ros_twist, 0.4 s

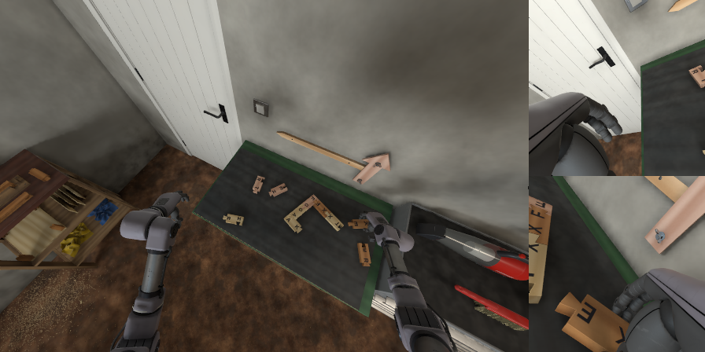R 419 -517 916, 0 0 -100, 100 1 0, 40, tips 15 20 124, 23 74 125, 5 74 125, -12 41 58, -27 38 54. L 429 329 1151, 0 0 -100, -100 0 0, 66, tips 15 -6 124, 24 -87 125, 5 -87 125, -11 -40 66, -27 -38 59. Base. Head 0 63. Camera 223 0 1846, 45 0 -89, 0 -100 0

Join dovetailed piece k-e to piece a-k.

right_twist: {linear: {x: -0.001, y: 0.000, z: 0.029}, angular: {x: 0.00, y: 0.00, z: 0.00}}
right_gripper: {position: 0.025}
right_thumb: {thumb_x: 0.000, thumb_y: 0.000, thumb_z: 0.000}
right_index: {index_x: 0.000, index_y: 0.000, index_z: 0.000}
right_middle: {middle_x: 0.000, middle_y: 0.000, middle_z: 0.000}
right_ring: {ring_x: -0.001, ring_y: 0.003, ring_z: -0.006}
right_little: {little_x: 0.000, little_y: 0.003, little_z: -0.005}
left_twist: {linear: {x: 0.000, y: 0.000, z: 0.000}, angular: {x: 0.00, y: 0.00, z: 0.00}}
left_gripper: {position: 0.066}
left_thumb: {thumb_x: 0.000, thumb_y: 0.000, thumb_z: 0.000}
left_index: {index_x: 0.000, index_y: 0.000, index_z: 0.000}
left_middle: {middle_x: 0.000, middle_y: 0.000, middle_z: 0.000}
left_ring: {ring_x: 0.000, ring_y: 0.000, ring_z: 0.000}
left_little: {little_x: 0.000, little_y: 0.000, little_z: 0.000}
cmd_vel: {linear: {x: 0.000, y: 0.000}, angular: {z: 0.000}}
head: {pan: 0.00, tilt: 0.00}
